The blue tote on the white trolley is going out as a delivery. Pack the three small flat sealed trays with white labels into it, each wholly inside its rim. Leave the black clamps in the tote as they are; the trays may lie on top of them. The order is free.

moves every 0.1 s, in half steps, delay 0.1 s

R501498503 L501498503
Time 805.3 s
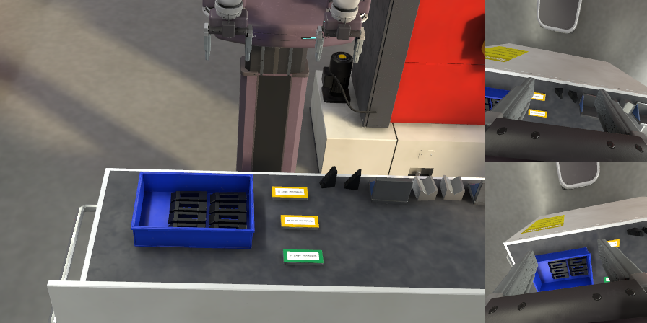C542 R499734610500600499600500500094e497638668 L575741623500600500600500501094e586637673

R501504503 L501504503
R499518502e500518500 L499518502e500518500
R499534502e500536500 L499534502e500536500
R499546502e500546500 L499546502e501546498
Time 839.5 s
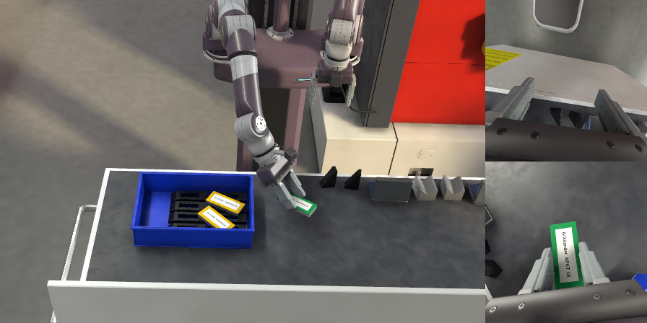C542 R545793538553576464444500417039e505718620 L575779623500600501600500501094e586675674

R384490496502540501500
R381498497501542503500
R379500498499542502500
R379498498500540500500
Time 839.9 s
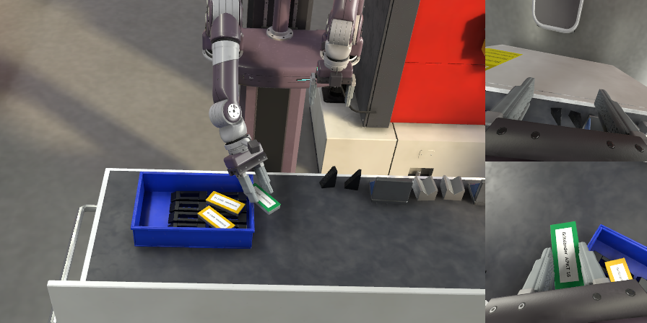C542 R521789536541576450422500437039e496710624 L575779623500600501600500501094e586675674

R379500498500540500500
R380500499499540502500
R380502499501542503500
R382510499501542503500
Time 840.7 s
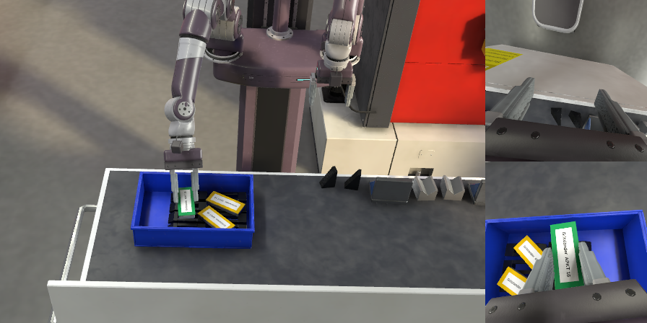C542 R474794534508577436401500488039e482710626 L574779623500600501600500501094e586675674

hold
R500500504
hold
R501502503
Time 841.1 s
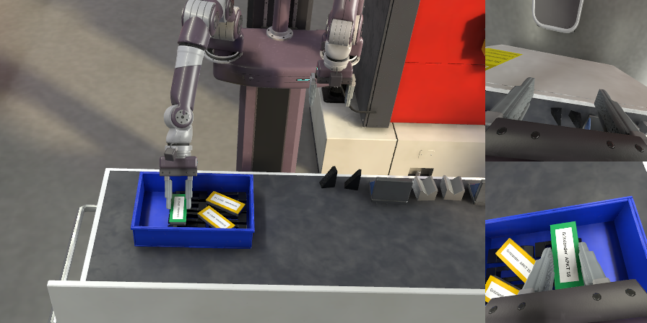C542 R471799534503577436400500496039e481713625 L575779623500600501600500501094e586675674

R501514503
R501528503
R501532503
R501528503
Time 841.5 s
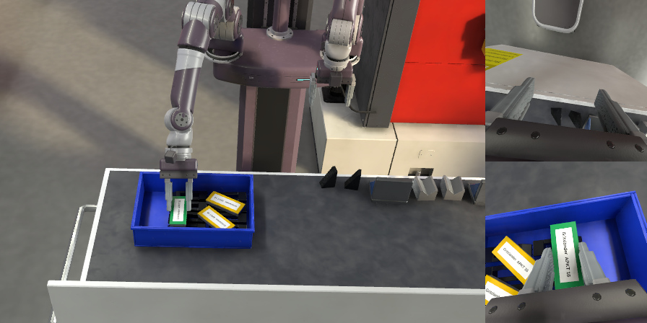C542 R471803534503577436400501496039e481715624 L575779623500600501600500501094e586675674

R501520503
R501514503
R501508503
hold
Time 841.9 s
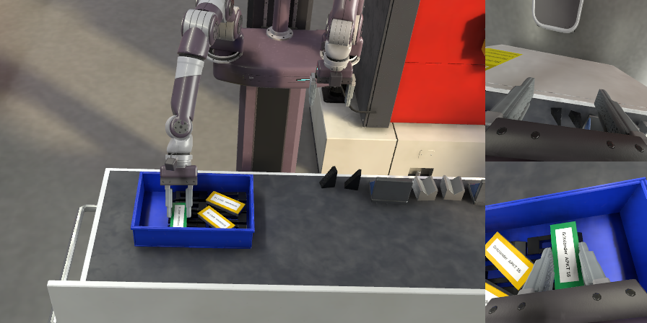C542 R471808534503577436400501496039e481720623 L575779623500600501600500501094e586675674

hold
hold
hold
R503498503
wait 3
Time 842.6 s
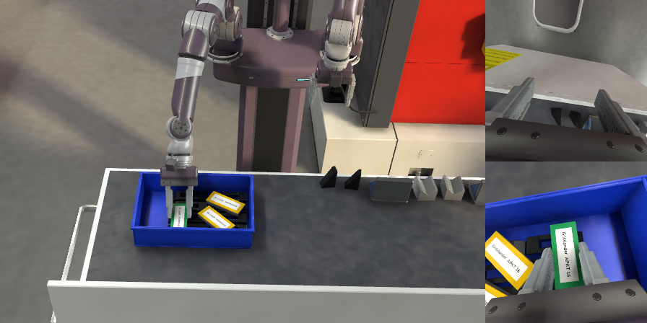C542 R471808534503577436400500496039e481720624 L575779623500600501600500501094e586675674

R502498501500500500513
hold
R501498503
hold
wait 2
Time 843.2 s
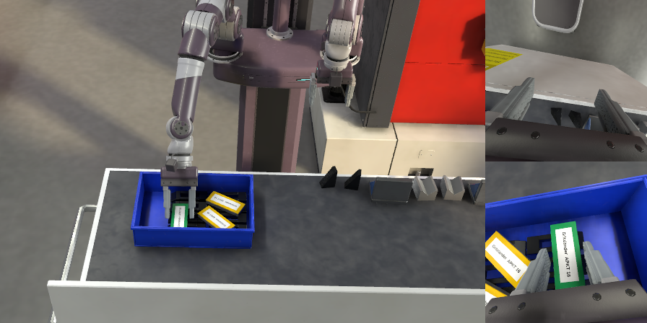C542 R471808534503577436400500496052e481720623 L575779623500600501600500501094e586675674

R502468507
R503436514
R507416533
R511412554
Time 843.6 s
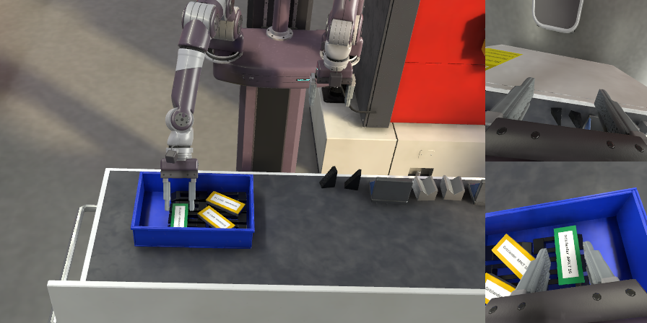C542 R471800536503576436400500496052e481715625 L574779623500600501600500501094e586675674

R513410567
R512414569
R510424562
R508438550
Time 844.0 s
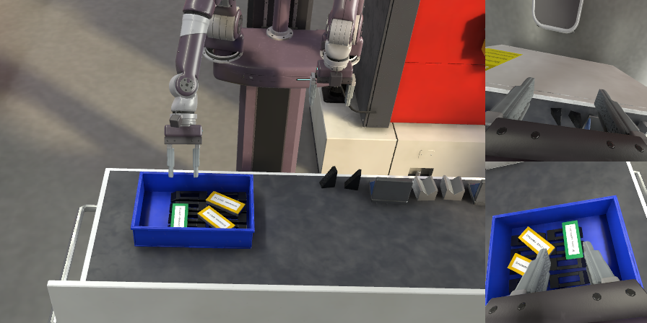C542 R473782549503576435400500496052e484697638 L575779623500600501600500501094e586675674

R506464530
hold
R500498504
hold
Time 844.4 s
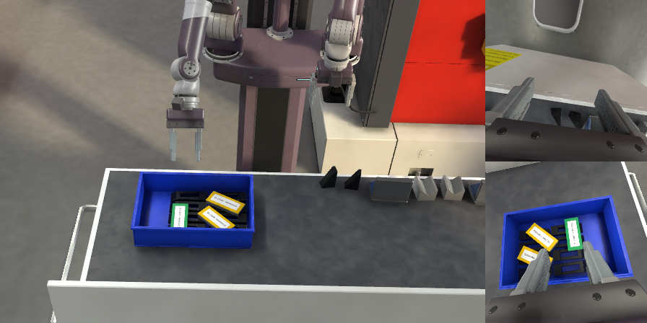C542 R474776554503576436400500496052e485690645 L575779623500600501600500501094e586675673

hold
hold
hold
hold
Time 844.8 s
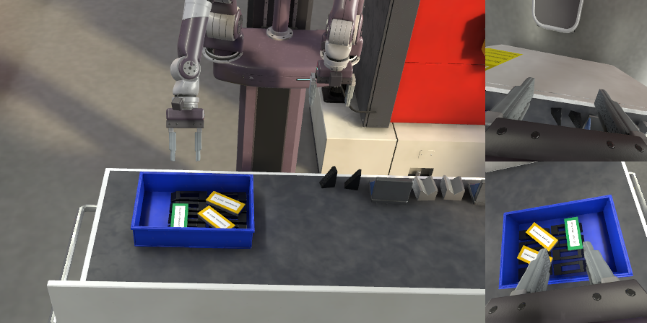C542 R474776554503577436400500496052e485690645 L575779623500600501600500501094e586675674

hold
hold
hold
hold
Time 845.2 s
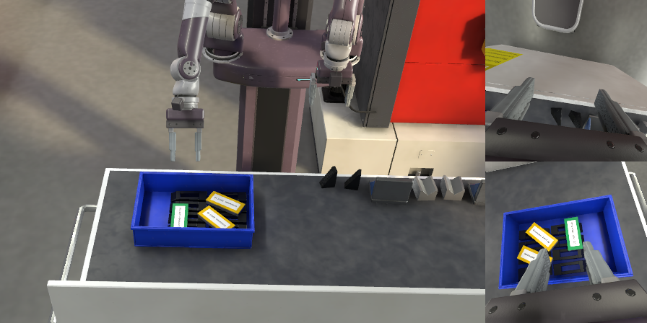C542 R474776554503577436400500496052e485690645 L575779623500600501600500501094e586675674

hold
hold
hold
hold
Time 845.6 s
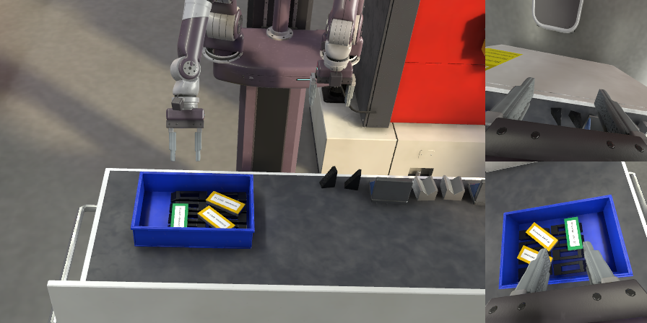C542 R474776554503577436400500496052e485690645 L575779623500600501600500501094e586675674

done
